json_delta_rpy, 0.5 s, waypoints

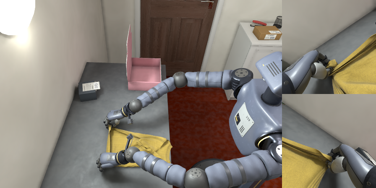R 774 -149 821, 25 9 -96, 97 -5 24, 0, tips 16 45 121, 21 59 125, 4 57 124, -12 55 122, -28 57 109. L 779 82 822, 24 -11 -96, -97 4 -25, 0, tips 16 -43 122, 21 -59 125, 4 -57 125, -13 -53 122, -28 -55 110. Base. Camera 603 636 1879, -1 -71 -70, -100 0 1

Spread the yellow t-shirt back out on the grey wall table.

{"right": {"position": {"x": 0.3, "y": -0.3, "z": 0.0}, "thumb": {"thumb_x": 1.1, "thumb_y": 9.5, "thumb_z": -4.0}, "index": {"index_x": -0.9, "index_y": -8.4, "index_z": -3.0}, "middle": {"middle_x": 0.0, "middle_y": -0.6, "middle_z": -0.3}, "ring": {"ring_x": 0.0, "ring_y": 0.8, "ring_z": 0.0}, "little": {"little_x": 0.0, "little_y": 0.9, "little_z": 0.0}}, "left": {"position": {"x": 1.4, "y": -3.9, "z": 0.1}, "grip": 0.17, "thumb": {"thumb_x": -1.1, "thumb_y": 13.0, "thumb_z": 2.0}, "index": {"index_x": 0.3, "index_y": -3.0, "index_z": 0.0}, "middle": {"middle_x": -0.1, "middle_y": -5.6, "middle_z": 0.8}, "ring": {"ring_x": 0.0, "ring_y": -9.3, "ring_z": 0.0}, "little": {"little_x": 0.0, "little_y": -8.3, "little_z": 0.0}}}
